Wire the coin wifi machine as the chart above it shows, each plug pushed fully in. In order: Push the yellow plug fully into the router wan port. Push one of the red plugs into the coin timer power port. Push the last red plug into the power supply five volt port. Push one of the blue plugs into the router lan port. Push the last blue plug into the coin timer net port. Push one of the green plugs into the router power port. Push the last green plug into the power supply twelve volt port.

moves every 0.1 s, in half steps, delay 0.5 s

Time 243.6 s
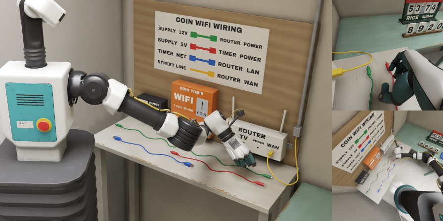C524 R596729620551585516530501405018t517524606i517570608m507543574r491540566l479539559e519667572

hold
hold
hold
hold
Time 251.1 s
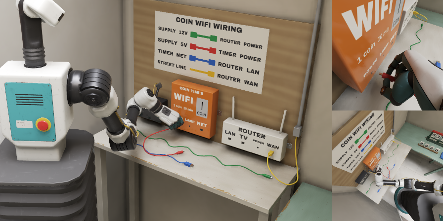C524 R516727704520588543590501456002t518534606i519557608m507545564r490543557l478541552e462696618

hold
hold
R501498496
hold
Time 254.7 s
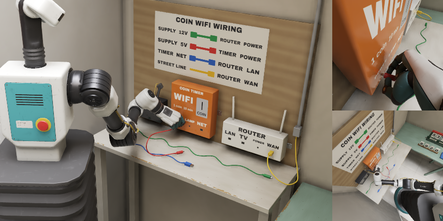C524 R519727708523586546589500455000t516537605i518558609m507545563r490543556l478541551e463694620

R502494520
R502494523
R502494525
R504494527
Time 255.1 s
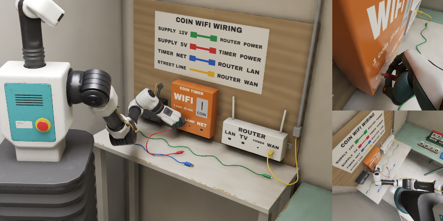C524 R519727709523586546589500455000t514538605i518559609m507545563r490543556l478541551e463693622

R502494525
R501492521
hold
R502492523
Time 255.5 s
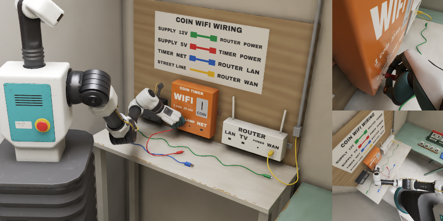C524 R519727709523586546589500455000t514538605i518559609m507545563r490543556l478541551e463693622

hold
hold
R501494508t505517489i504480487
R500494497t501504498i501494498
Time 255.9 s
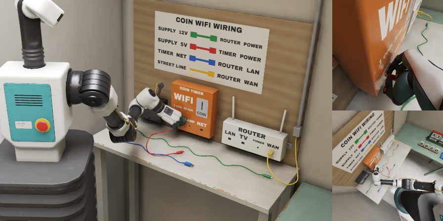C524 R520727710523586545589500454000t514538605i518559608m507545563r490543556l478541551e463692624

R498496496t500499500i500501500
R497496497t500497500i500504500
R495498496t500495501i499505499m500500501r500499501l500500501
R493498489t502494502i499504500m500499505r500498504
R493498486t503496501m500498507r500500504l501498505
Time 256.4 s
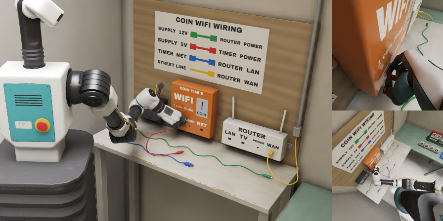C524 R520727710523585546589500455000t514537605i518558608m507545563r490543556l478541551e463693623

R491498485t503499500m500499507r500500504l501499503
R492498488i500499500m499500506r500500504l501498504
R492498488r500499502l501498503
R492498488r500500502l501499503
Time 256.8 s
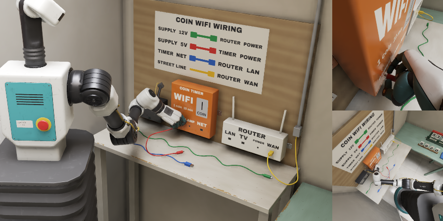C524 R519727709523586546590500455007t514532606i518564608m507544565r490542558l478541552e463694621

R493500486r500500502
R493498489m500500501
R493498489r500499501l500501501
hold
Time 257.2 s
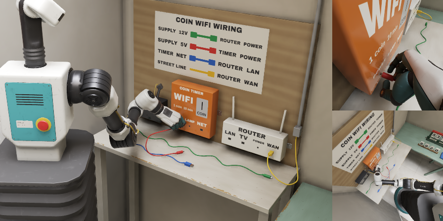C524 R518727707523586546590500455008t517530606i518564608m506543573r490542563l479539557e463695619

R497496495r500499501
Rm500501501
hold
hold
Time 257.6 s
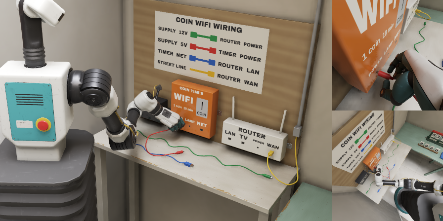C524 R517728705523586546590500456008t517531606i518564608m506543574r490542565l479539559e463696617

Rt500505500i501494499
hold
R498498499i500495500
Rt500497500i500499500
Rt501501499i501497499m500500499
Rt501504498i501494497m500500497r500500497l500500497
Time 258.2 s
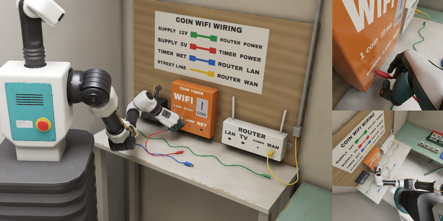C524 R517728705523586546590500455007t517531606i518563608m506543574r490541566l479539559e463697616

Rt501507497i501493496
Rm500500497r500500497
Rt501507497i502493497m500500497r500500497l501501498
Rm500500497l501501498
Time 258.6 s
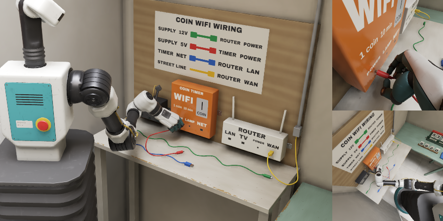C524 R517728705523586546590500455004t517533606i518559608m506544574r490541566l479539559e463697616

Ri501493497m500500497r500500497l501501498
R498494499m500500497r500500497l500500498
hold
Rm500500497r499501497l500500498
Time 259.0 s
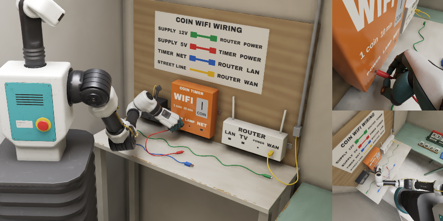C524 R517728705523586546590500455001t518534606i519557607m506544570r490541562l479540556e463697616

hold
hold
Rt502515492i503486491m500501499r500501500l500501500
Rt503523485i505478484m500501500
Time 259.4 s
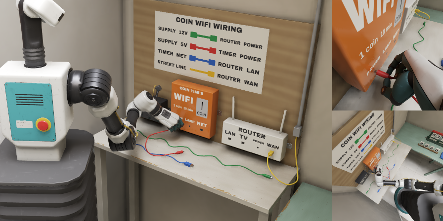C524 R517728705523586546590500455001t518535606i519557608m506544566r491540559l479540553e463697616

Rt504526482i506476481m500501500r500501500l500501500
R497496500t505526482i506476481m500500499r500501499l500500499
R499496502t505524485i505478484l500500499
R501496506t505527482i506476481m500500499
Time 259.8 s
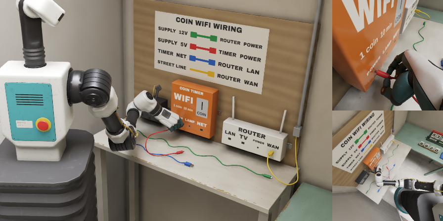C524 R517728705523586546590500455001t518535606i519557607m506544564r490541557l479541552e463697616

R502494507t505527481
R502494510i506475480
R503494513
R503494515
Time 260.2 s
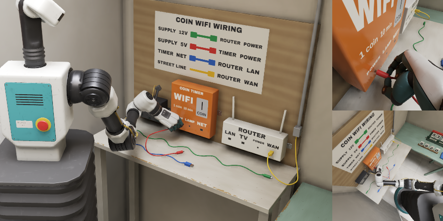C524 R517728704523586546590500455000t516536605i519556607m506545563r490543556l478541551e462697616

R503492518
R503492521
R504492524
R504492527
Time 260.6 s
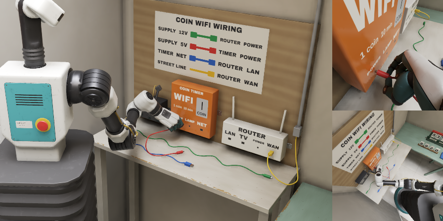C524 R517728705523586546589500455000t514538605i519556607m506545563r490543556l478542551e462696617

R504492527
hold
hold
hold
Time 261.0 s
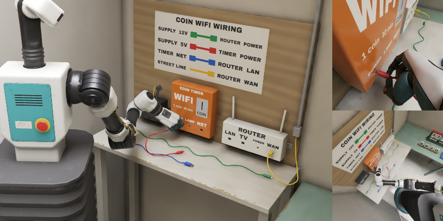C524 R517728705523586546589500455000t513538605i519556607m506545563r490543556l478542551e463696618

R501490524
R500488526
R500488528
R498488524
hold
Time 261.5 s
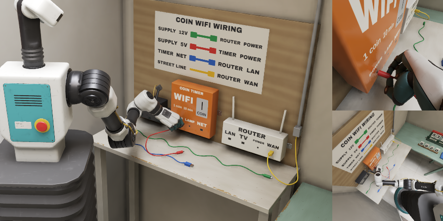C524 R517728706523586546589500454000t512539604i519557607m506545563r490543556l478542551e462695619

hold
hold
R501490521
R501492514
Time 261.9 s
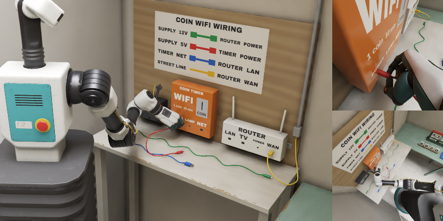C524 R517728707523586545589500454000t513539604i518557607m506545563r490543556l478542551e462695620

R502494507
R503496500
R502496494
R502498494
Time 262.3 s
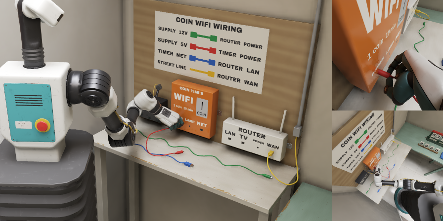C524 R517728707523586545589500454000t513539604i518557608m506545563r490543556l478542551e462694620

R501496496
hold
R500496497
hold
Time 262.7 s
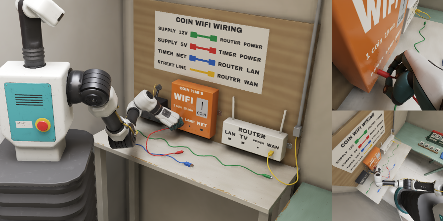C524 R517728706523585546589500455000t515538605i519557607m506545563r490543556l478542551e463696618

hold
Rt506523485i505477483m500500501
R501496498t504509494i502490493m500499505r500499502l501498502
Rt502493501i499507499m500499509r500498507l500499504
Rt501487502i498514500m500499509r500498509l500499505
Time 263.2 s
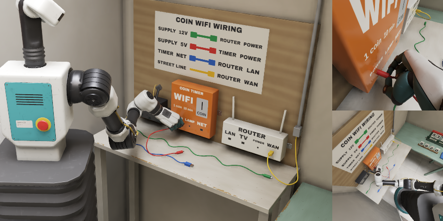C524 R517728706523586546590500455000t515538605i519556607m506545563r490543556l478542551e463696618

R500492497t502487503i498515501r500499506
R497486495t501490502i499508501
R492474491t501497499m500500502r500500501l501500502
R490462481500502500500t500500499i500499500r500500501
R494442454500508500500l500500502
